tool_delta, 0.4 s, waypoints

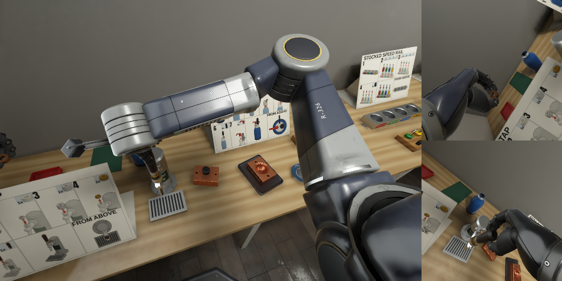R -174 410 303, 0 100 0, -33 0 95, 21, tips 6 28 123, 25 62 125, 7 66 125, -10 43 56, -22 42 51. L -481 349 253, -21 94 27, -11 25 -96, 14, tips 14 -30 125, 24 -60 125, 6 -60 125, -10 -43 56, -22 -42 51. Base. Head -17 49. Camera 726, 0 75 66, 100 0 0

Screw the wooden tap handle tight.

R497500499500499527484t519529490i496486495m499486494r500500499l501499501 L501499499500500500486t501490498i499506498m500504498r500500500l501501501 B500500500 E501500
